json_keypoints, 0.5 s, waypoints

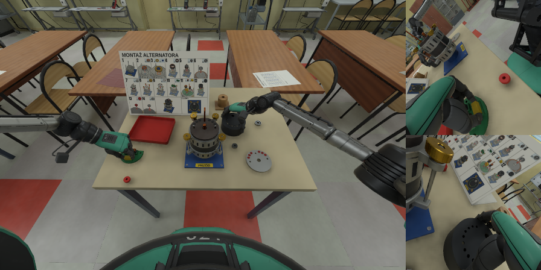R 582 -142 859, 1 4 -100, 78 63 4, 96, tips 14 -14 121, 21 110 122, 4 108 125, -13 105 122, -28 103 103. L 404 304 847, 7 -1 -100, 0 100 -1, 12, tips 15 -28 124, 15 -63 126, 7 -45 63, -10 -43 56, -22 -42 51. Base. Head 0 48. Camera 102 0 1366, 63 0 -78, 0 -100 0
{"right": {"points": [580.8, -147.2, 978.8, 536.9, -178.4, 856.9, 627.3, -105.7, 861.0], "thumb": [14.3, -13.8, 121.5], "index": [21.3, 110.1, 121.8], "middle": [4.2, 108.1, 125.4], "ring": [-12.7, 105.0, 122.3], "little": [-28.4, 102.9, 102.8]}, "left": {"points": [396.4, 305.6, 966.5, 404.3, 320.1, 846.6, 404.2, 288.6, 846.9], "thumb": [14.8, -27.9, 124.3], "index": [15.1, -63.5, 125.6], "middle": [6.6, -45.3, 62.7], "ring": [-10.3, -42.8, 55.8], "little": [-22.1, -42.0, 50.7]}, "base": [0.0, 0.0, 0.000], "head": [-0.002, 0.837]}

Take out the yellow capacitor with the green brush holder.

{"right": {"points": [581.3, -146.7, 977.6, 537.4, -178.0, 855.7, 627.8, -105.3, 859.7], "thumb": [13.6, -21.9, 117.2], "index": [21.4, 116.5, 116.9], "middle": [4.0, 116.3, 119.9], "ring": [-12.9, 113.9, 117.4], "little": [-28.4, 110.6, 97.9]}, "left": {"points": [396.6, 306.0, 964.3, 404.3, 324.6, 844.3, 404.1, 284.9, 844.7], "thumb": [14.7, -21.0, 124.4], "index": [15.0, -71.4, 125.7], "middle": [6.6, -44.3, 64.8], "ring": [-10.2, -41.8, 56.8], "little": [-21.3, -41.2, 51.2]}, "base": [0.0, 0.1, 0.000]}
